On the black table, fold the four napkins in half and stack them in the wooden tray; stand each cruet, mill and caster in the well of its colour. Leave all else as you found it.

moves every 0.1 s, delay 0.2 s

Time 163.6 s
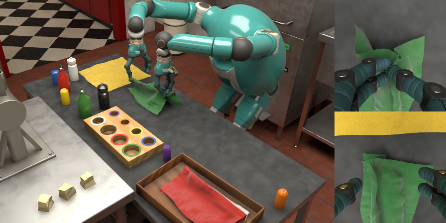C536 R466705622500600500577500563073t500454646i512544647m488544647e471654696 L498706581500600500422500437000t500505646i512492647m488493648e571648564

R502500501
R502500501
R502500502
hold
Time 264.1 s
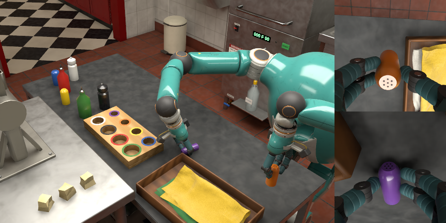C536 R520721505533593519450500587024t500479646i512521647m488520647e514665568 L582689443500600500425500434024t500520645i512480646m488478646e653640421

Rt500516494
Ri500487495
hold
Ri500487496
R500499500
R500493500
R500485500
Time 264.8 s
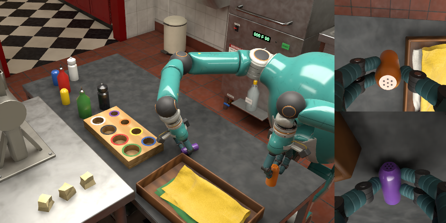C536 R521721505533593519450500587021t500481645i512520647m488519646e514665568 L582689443500600500425500434024t500520645i512480646m488478646e653640421

R500478500
R500474500499500501500
R500475500497499504500
R501478499495499507500
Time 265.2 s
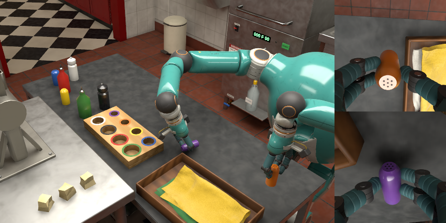C536 R521716505533593519450500587021t500481645i512520647m488519646e515663568 L582689443500600500425500434024t500520645i512480646m488478646e653640421

R501481497494498510500
R501483496493498512500
R502485494493498513500
R502485493492498513500
